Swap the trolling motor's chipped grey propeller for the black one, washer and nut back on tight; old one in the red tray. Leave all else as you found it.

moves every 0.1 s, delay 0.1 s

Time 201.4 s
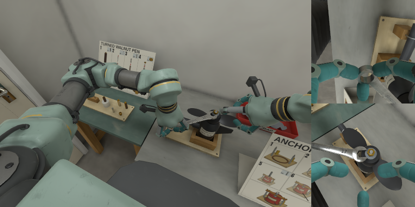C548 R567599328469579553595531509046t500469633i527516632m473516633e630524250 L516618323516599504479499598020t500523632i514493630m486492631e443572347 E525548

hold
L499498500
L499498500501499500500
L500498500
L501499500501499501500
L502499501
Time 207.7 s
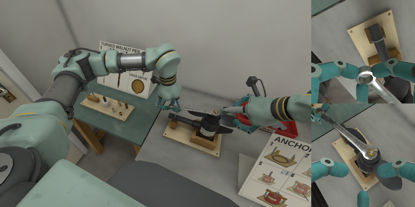C548 R567599328469579553595531509046t500469633i527516632m473516633e630524250 L518619350516599496531499595020t500521631i514493631m486490631e439565348 E525548

L500498498501500499500
hold
Lt500484486i494509495m510519488
Lt500486488
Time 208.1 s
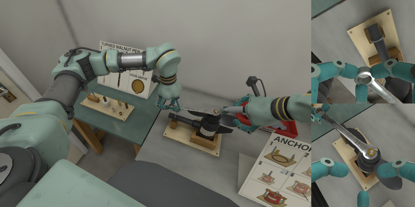C548 R567599328469579553595531509046t500469633i527516632m473516633e630524251 L518618351516599496533498595020t500520630i515493631m485489631e439565348 E525548

L500498499500500500500
hold
L500498496500499500500t500484487
L499497492499496500500
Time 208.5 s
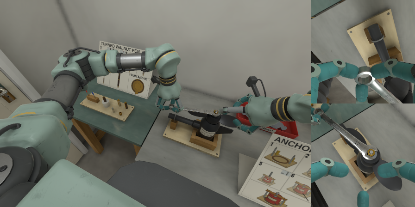C548 R567599328469579553595531509046t500469633i527516632m473516633e630524250 L518618350516599496532498595020t500520630i515493631m485489631e439565348 E525548

L496497490499494500500t500485488
L492497491
L486496493
L481494494
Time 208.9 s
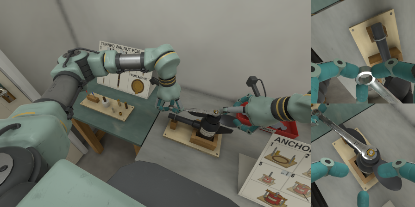C548 R567599328469579553595531509046t500469633i527516632m473516633e630524250 L518618348516599496528499596020t500521630i515494631m486490631e438565347 E525548

L479490495
L479487496
L484487497
L490491498
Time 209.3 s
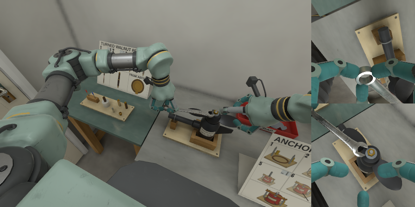C548 R567599328469579553595531509046t500469633i527516632m473516633e630524250 L511616347516599497526499596020t500521630i515494630m486490631e432564346 E525548

Li494506497m509518488
hold
hold
R502490492 L497488500
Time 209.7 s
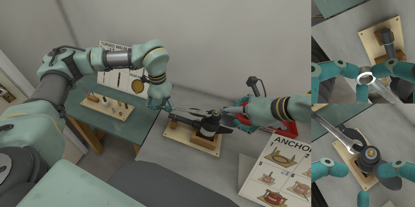C548 R567599328469579553595531509046t500469633i527516632m473516633e630524250 L509614346516599496527499596020t500521630i514494630m486490631e429563346 E525548

R504481485499501499500 L494477501500500499500
R509470475497504498500 L490465505500498499500
R513467467494507496500 L487461507501496499500
R518467461492510494500 L483461513502489498500
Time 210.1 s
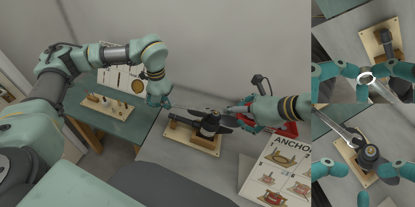C548 R568596325469579553595531509046t500469633i527516632m473516633e631521245 L508610347516599496526499596020t500521630i514494630m486490631e428559345 E525548

R522471457490512492500e501478466 L480464517503483497500
R524474454489513492500 L478469521504477496500i493505496m510518487
R526477453489514491500 L479473522504474496500
R527478453490513492500e502489463 L480477520504473495500
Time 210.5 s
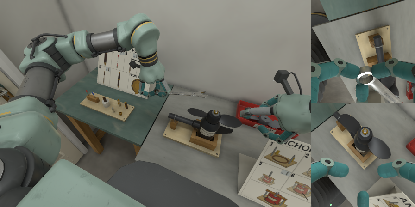C548 R575586313480585549597525496046t500469633i527516632m473516633e631513234 L502598352518598501514497599020t500521630i514494630m486490631e422554344 E525548

R527479454492511492500e505497462 L481479518504473494500
R523482460494508495500 L481480518504473493500
R518486468 L482480518504473493500
R511492480 L481480519504473492500
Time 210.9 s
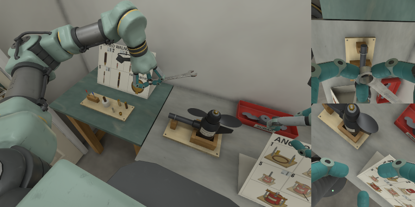C548 R585578297495591541597514479046t500469633i527516632m473516633e633511220 L495590360522597512480492598020t500521630i514494630m486490631e415552341 E525548

L480479520504474491500
L477477523503475490500i494505497m510519487
R500499499 L475475525503477490500
L476475525502482492500
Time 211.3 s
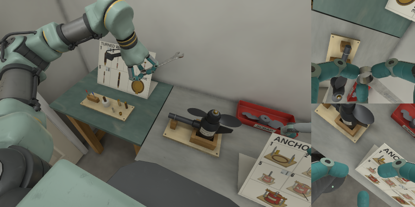C548 R588577292497592540596513477046t500469633i527516632m473516633e634512215 L489584367526594523451492587020t500521630i514494630m485490631e409551339 E525548

L480478521502488495500
L487485513
L494491505
hold
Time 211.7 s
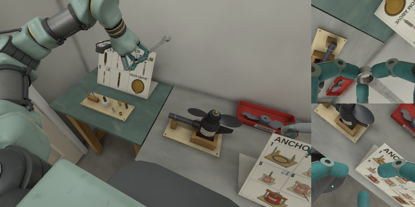C548 R588577292497592539596513477046t500469633i527516632m473516633e634512214 L482577375528591529436495577020t500521630i514494630m485490631e405550336 E525548

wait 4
R500498498 Li494504497
hold
hold
hold
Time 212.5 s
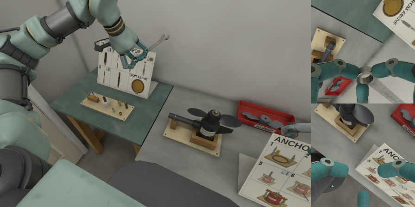C548 R588576292497592539596513477046t500469633i527516632m473516633e634512214 L482576375528591530436494577020t500521630i514494630m485490631e405550336 E525548

hold
B500500494
B500499484
B500498471
B500498459
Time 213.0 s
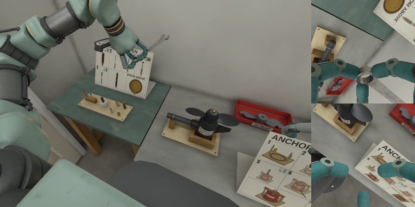C548 R588576292497592539596513477046t500469633i527516632m473516633e634512214 L482576375528591530436494577020t500521630i514494630m485490631e405550335 E525548

R502499498 B500497448
B500497438
Li494504498m511519486 B500496429
B500496422
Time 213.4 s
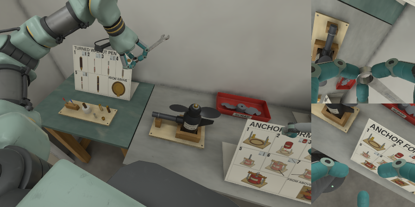C548 R588576292497592539596513477046t500469633i527516632m473516633e634512218 L482576375528591530436494577020t500521630i514494630m485490631e402550333 E525548

B500495418
B500495416
B500495414
B500495415
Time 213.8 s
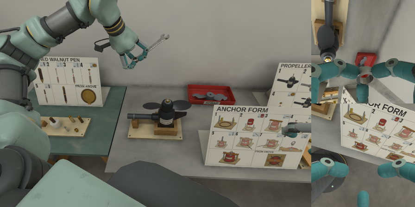C548 R588576292497592539596513477046t500469633i527516632m473516633e634512214 L482576375528591529436494577020t500521630i514494631m485490631e405550335 E525548

B500496418
B500496423
B500496430
B500496439
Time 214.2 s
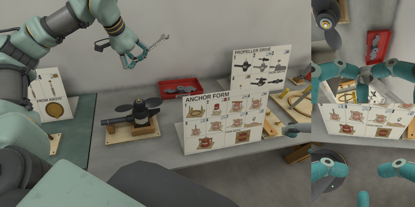C548 R588576292497592540596513477046t500469633i527516632m473516633e634512218 L482576375527592530436494577020t500521630i514494631m485490631e401550333 E525548

B500497448
B500498459
B500499471
B500499484
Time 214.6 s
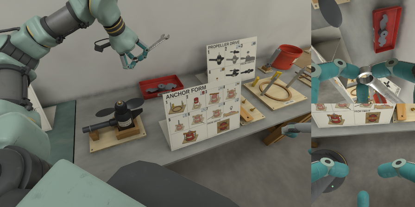C548 R588576292497592540596513477046t500469633i527516632m473516633e633512216 L482576375527592530436494577020t500521630i514494631m485490631e403550335 E525548

B500500490
B502501484
B504502468
B507503450
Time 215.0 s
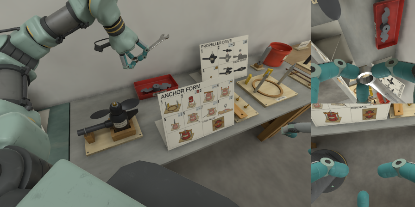C548 R588576292497592540596513477046t500469633i527516632m473516633e634512215 L482576375528591530436494577020t500521630i514494631m485490631e405550336 E525548

B508504437
B510505429
B510504427
B509504430
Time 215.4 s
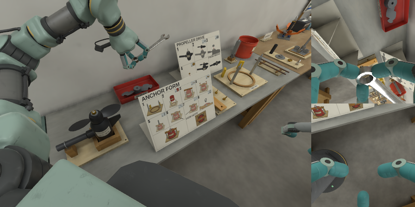C548 R588576292497592539596513477046t500469633i527516632m473516633e634512217 L482576376528591529436494577020t500521630i514494631m485490631e402550333 E525548

B507504439
B506503453
B504502471
hold
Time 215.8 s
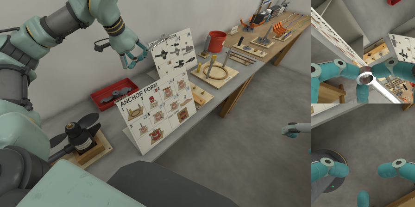C548 R588576292497592539596513477046t500469633i527516632m473516633e633512214 L482576375527592530436494577020t500521630i514494631m485490631e404549335 E525548

hold
hold
hold
hold
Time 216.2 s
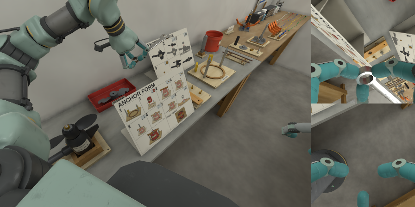C548 R588576292497592540596513477046t500469633i527516632m473516633e634512214 L482576375528591530436494577020t500521630i514494631m485490631e405549336 E525548

hold
L492506508499500501500
L484515517498500502500
L474529527494500506500
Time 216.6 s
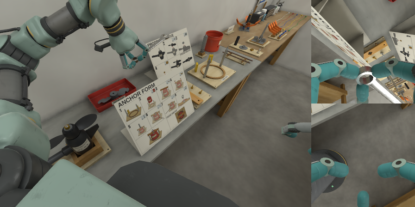C548 R588576292497592539596513477046t500469633i527516632m473516633e634512214 L482577376527592529436494577020t500521630i514494631m485490631e405550336 E525548

L471541532490499509500
L473553529487499512500
L480562523487499512500
L489567513491500509500
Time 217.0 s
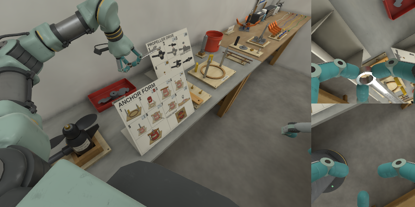C548 R588576292497592539596513477046t500469633i527516632m473516633e634512214 L472592386517597518436497577020t500521630i514494631m485490631e405552336 E525548

L495571505495500506500t500485488i494503497m512519485
L499572499
L499572497
L500572498
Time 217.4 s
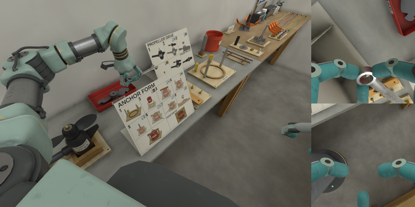C548 R588576292497592539596513477046t500469633i527516632m473516633e634512214 L470615388510599511436498577020t500522630i513493630m485491631e409561337 E525548

L500572498
L500572499
L500570499
L500560499
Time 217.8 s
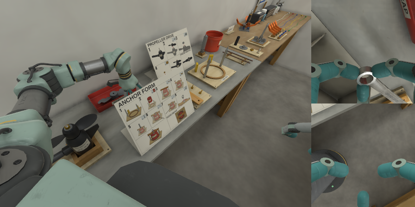C548 R588576292497592540596513477046t500469633i527516632m473516633e634512214 L470637388510599511436498577020t500522630i513493630m485491631e410573336 E525548

L500546498
L500527498
hold
hold
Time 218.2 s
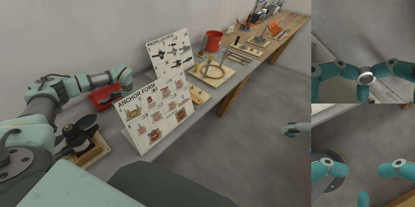C548 R588576292497592539596513477046t500469633i527516632m473516633e634512214 L470655388510599511436498577020t500522630i513493630m485491631e413582335 E525548

Lt500484488i495503499
hold
hold
hold
